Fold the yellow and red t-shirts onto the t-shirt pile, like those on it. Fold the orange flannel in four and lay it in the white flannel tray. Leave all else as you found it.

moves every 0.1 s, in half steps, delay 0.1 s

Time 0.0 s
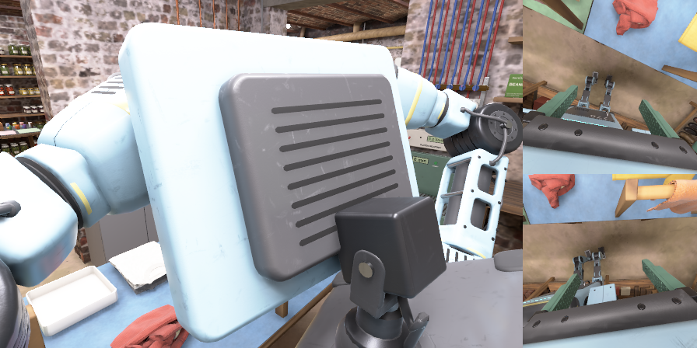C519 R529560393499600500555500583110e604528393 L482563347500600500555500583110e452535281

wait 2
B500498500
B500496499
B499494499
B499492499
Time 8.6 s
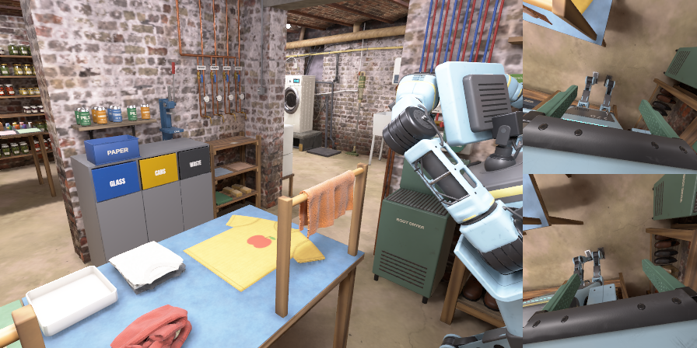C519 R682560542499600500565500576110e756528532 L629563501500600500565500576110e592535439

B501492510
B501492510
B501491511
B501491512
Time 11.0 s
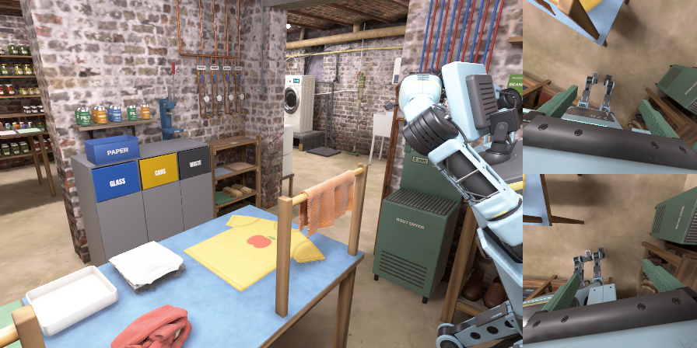C519 R671560558499600500547500588110e745528564 L628563507500600500547500588110e604535438

B500497503
B501498502
hold
hold
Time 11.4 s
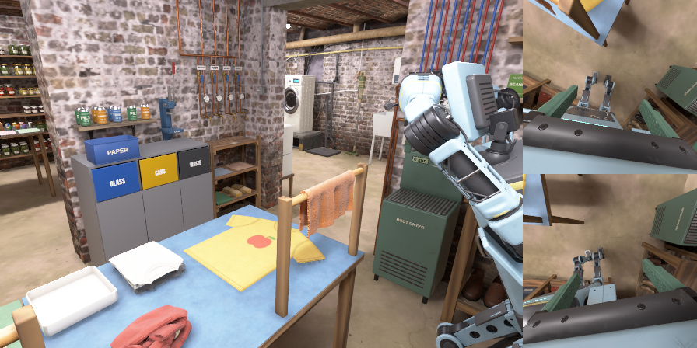C519 R670560559499600500546500589110e744528566 L628563507500600500546500589110e605535438

hold
hold
hold
hold
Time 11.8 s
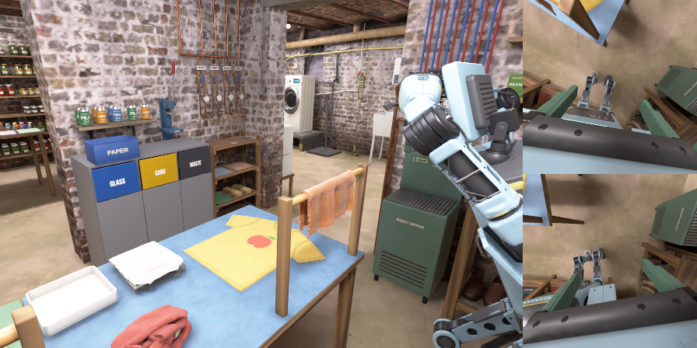C519 R670560558499600500546500589110e744528566 L628563507500600500546500589110e605535438

hold
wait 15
B501499502
B508494510
B519486523
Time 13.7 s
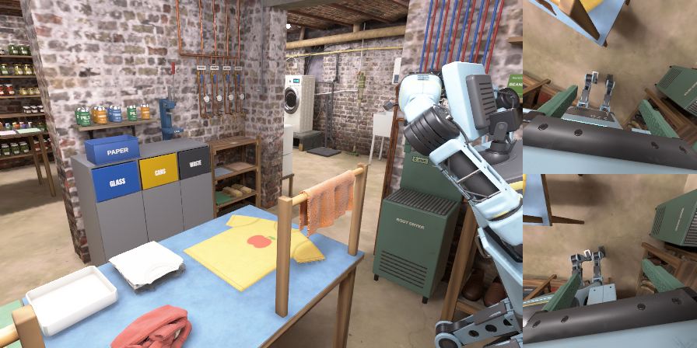C519 R669560559499600500545500589110e742528568 L627563507500600500545500589110e605535439

B529479536
B536475544
B539473547
B536475544
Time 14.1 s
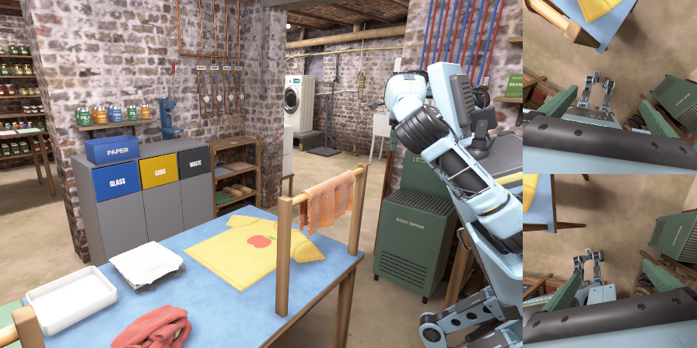C519 R650560569499600500535500594110e726528582 L614563513500600500535500593110e600535441

B528480535
B517487522
B506495509
B500499504
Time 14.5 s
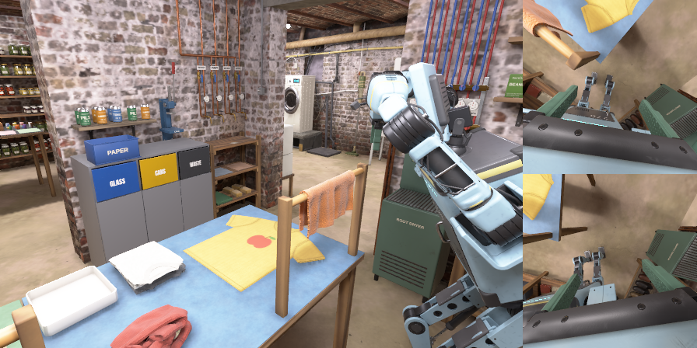C519 R632561576500600500526501597110e703528598 L602564517500600500527500596110e595535444

B499497507
B499492514
B500487520
B501483526
